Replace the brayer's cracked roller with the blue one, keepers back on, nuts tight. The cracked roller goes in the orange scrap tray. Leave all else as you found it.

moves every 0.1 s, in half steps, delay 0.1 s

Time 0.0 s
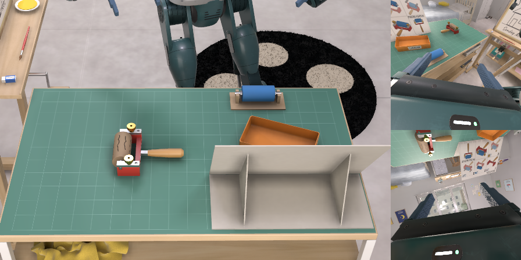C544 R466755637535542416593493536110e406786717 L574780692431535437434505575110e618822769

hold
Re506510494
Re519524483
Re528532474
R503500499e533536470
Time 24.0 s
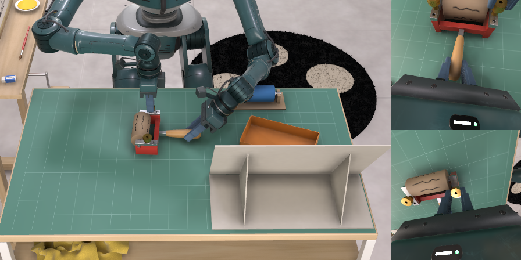C544 R472824609501600500483500599022e402774631 L499837593432573489504518598025e560817667

R502500501500388500500
R502500501501388503500
R502500501501388503500
R502500501502388501500
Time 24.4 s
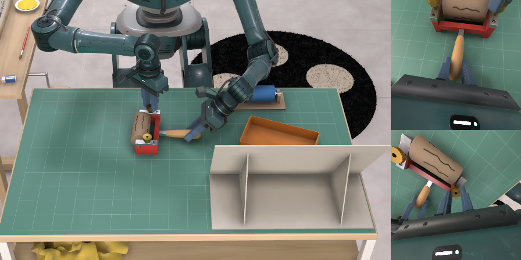C544 R472824609501600500422500562022e402773631 L499837593432573489504518598025e560817667

R500500500502386501500
R500500500502386501500
R500500500501388503500
R500500500501388503500
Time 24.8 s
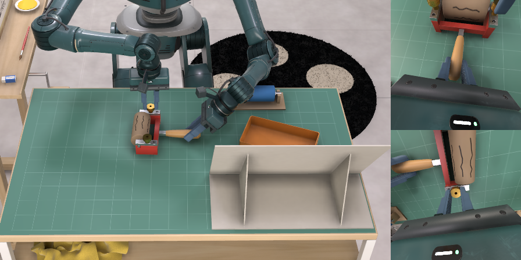C544 R473824609500600500403501474022e402772631 L499837593432573489504518598025e560817667

R500500500499388502500
R500500500499394502500
R500500500499432502500
hold
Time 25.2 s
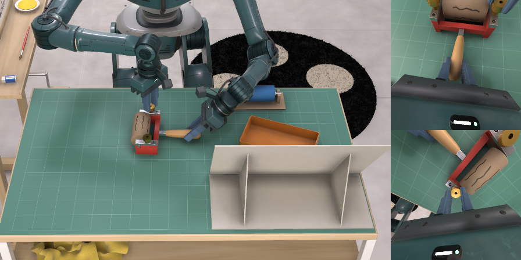C544 R473824609500600500449500414022e402771631 L499837593432573489504518598025e560817667

hold
hold
R500500500500500500511
hold
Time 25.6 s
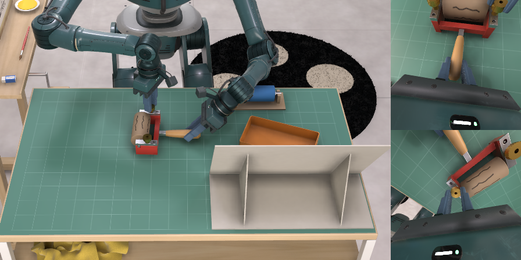C544 R473824609500600500453500412022e402771631 L499837593432573489504518598025e560817667

hold
hold
R500500500499524502500
R500500500500568500500
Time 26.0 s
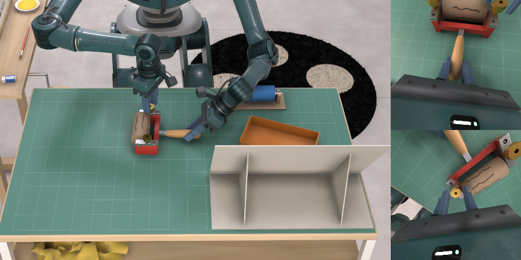C544 R473824609500600500447500415033e402771631 L499837593432573489504518598025e560817667

R500500500500600500500
R500500500500612500500
R500500500498612499500
R500500500498612499500
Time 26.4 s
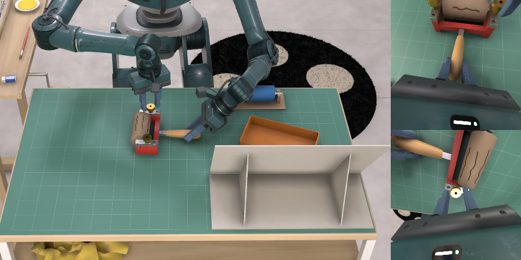C544 R473824609500600501406500467033e402772631 L499837593432573489504518598025e560817667

R500500500500612500500
R502500501501612498500
R502500501499612497500
R500500500498612499500
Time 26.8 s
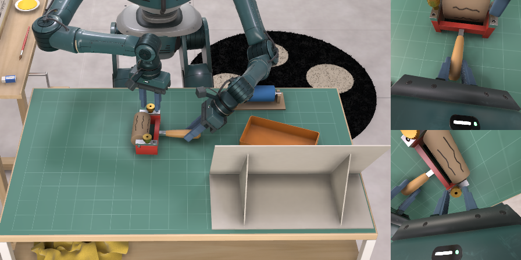C544 R473824609501600500417500556033e402774631 L499837593432573489504518598025e560817667

R500500500500612500500
R500500500500612500500
R500500500500612500500
R500500500498614499500
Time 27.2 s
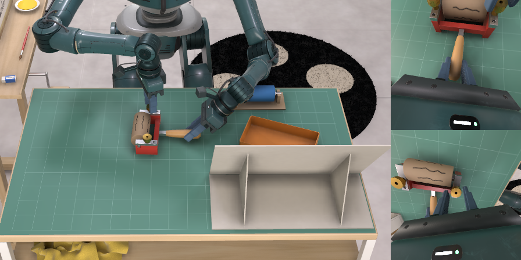C544 R473824609500600500485500599033e402775631 L499837593432573489504518598025e560817667

R500500500498614499500
R500500500500612500500
R500500500501612498500
R500500500498612499500
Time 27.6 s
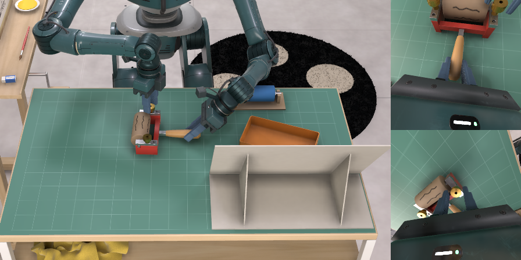C544 R473824609500600500563500578033e402777632 L499837593432573489504518598025e560817667

R500500500498612499500
R502500501500612500500
R500500500500612500500
R500500500500612500500
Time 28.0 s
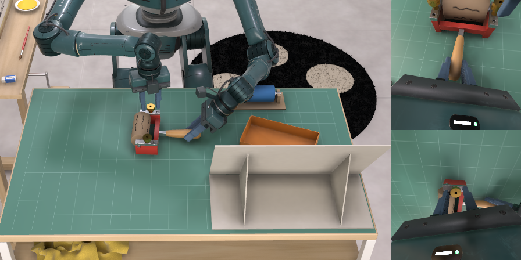C544 R472824609500600500600500506033e403778632 L499837593432573489504518598025e560817667

R500500500500612500500
R500500500500612500500
R500500500498612499500
R500500500498612499500
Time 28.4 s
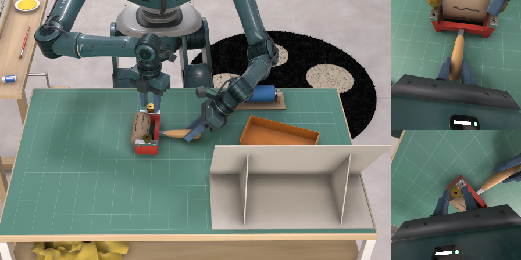C544 R472824608500600500572500430033e403780632 L499837593432573489504518598025e560817667

R502500501500612500500
R502500501500612500500
R500500500500588500500
R500500500500544500500 L502502501
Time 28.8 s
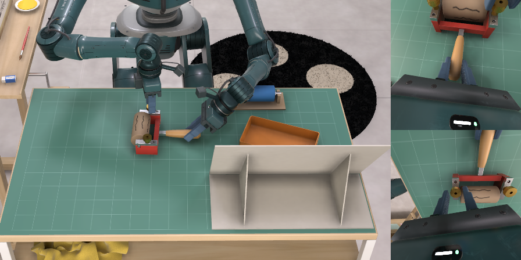C544 R473824609499600500504500400033e404783632 L499837593432573489504518598025e560817667

R500500500
hold
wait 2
R500500500500500500468
hold
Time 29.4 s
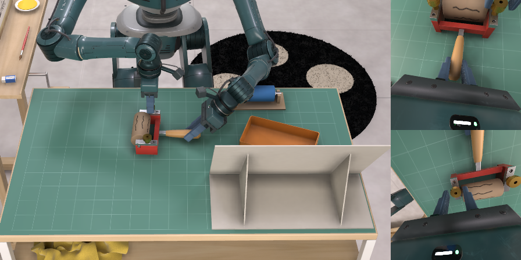C544 R473824609499600500498500400033e404783632 L499837593432573489504518598025e560817667

hold
hold
R500500500500492500500
R500500500500454500500
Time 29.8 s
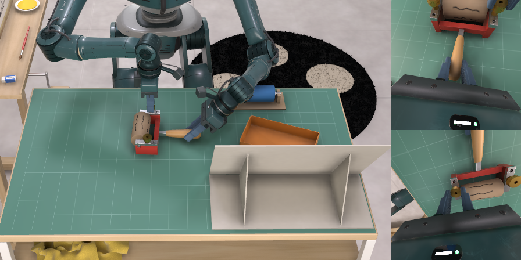C544 R472824609499600500499500400023e404783632 L499837593432573489504518598025e560817667

R500500500500412500500
R500500500500392500500
R500500500500388500500
R500500500500388500500
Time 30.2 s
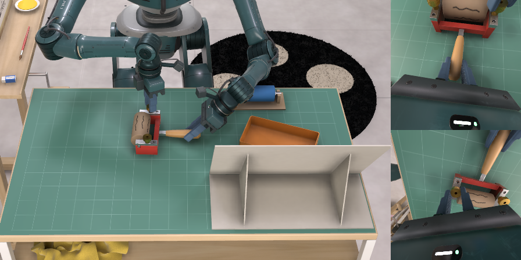C544 R472824609500600500558500419023e403781632 L499837593432573489504518598025e560817667

R501500498502388501500
R501500498501388503500
R501500498499388502500
R501500498500388500500
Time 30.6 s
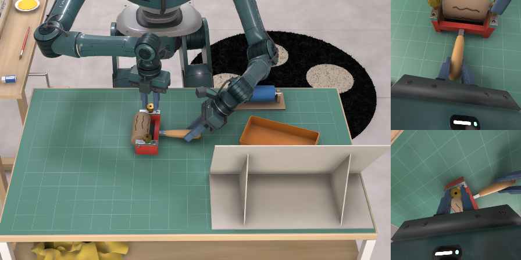C544 R472824609500600500599500488023e403779632 L499837593432573489504518598025e560817667

R501500498500388500500
R501500498499388502500
R501500498499388502500
R501500498499388502500
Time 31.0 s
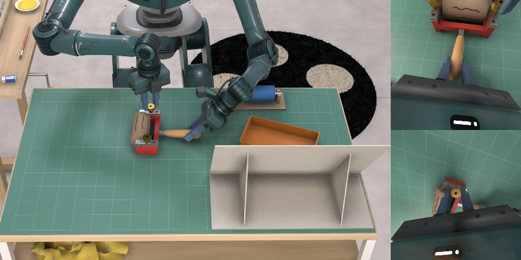C544 R472824609500600500576500565023e402777632 L499837593432573489504518598025e560817667

R501500498499388502500
R501500498500388500500
R501500498500386500500
R500500500500386500500
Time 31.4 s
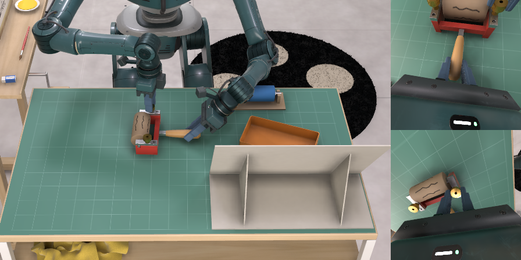C544 R472823609500600500514500599023e402775632 L499837593432573489504518598025e560817667

R500500500500388500500
R500500500499388502500
R500500500499388502500
R500500500500388500500
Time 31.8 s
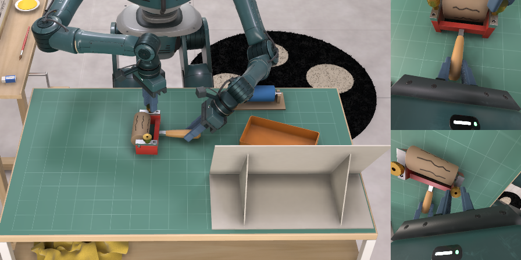C544 R472823609500600500428500570023e402774631 L499837593432573489504518598025e560817667

R500500500502388501500
R500500500502386501500
R500500500501388503500
R500500500499388502500
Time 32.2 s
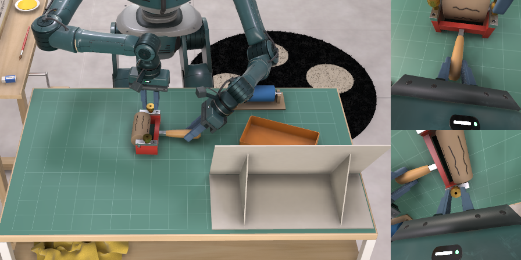C544 R472823609501600501400501494023e402773631 L499837593432573489504518598025e560817667

R500500500499386502500
R500500500501388503500
R500500500501396503500
R500500500499434502500
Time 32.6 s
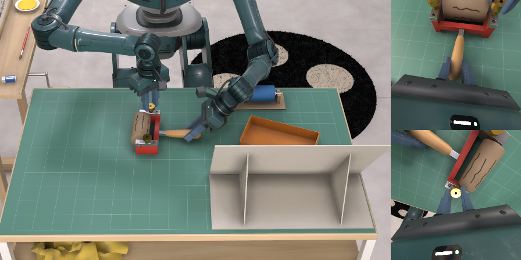C544 R473823609500600501429501430023e402772631 L499837593432573489504518598025e560817667

R500500500499474502500
hold
hold
R500500500500500500510
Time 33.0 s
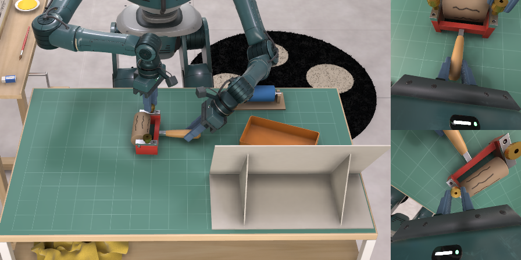C544 R473823609500600501453500412023e402772631 L499837593432573489504518598025e560817667

R500500500500500500509
hold
hold
R500500500499508502500
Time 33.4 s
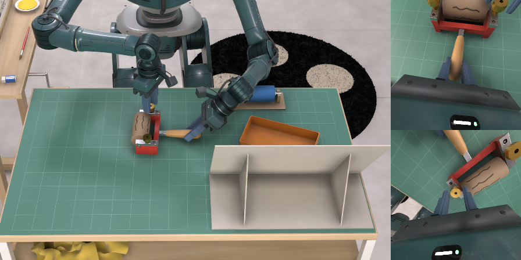C544 R472823609500600501453501412032e402772631 L499837593432573489504518598025e560817667

R500500500498546499500
R500500500498588499500
R500500500500608500500
R500500500500612500500
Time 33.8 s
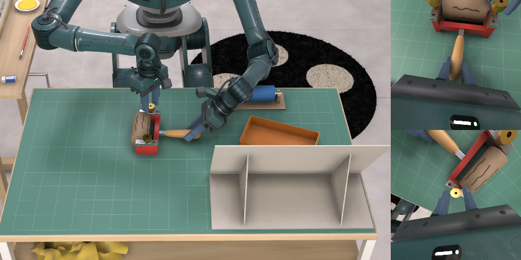C544 R472823609500600500420500439032e402772631 L499837593432573489504518598025e560817667

R500500500498614499500
R500500500498612499500
R503500499501612498500
R503500499501612498500
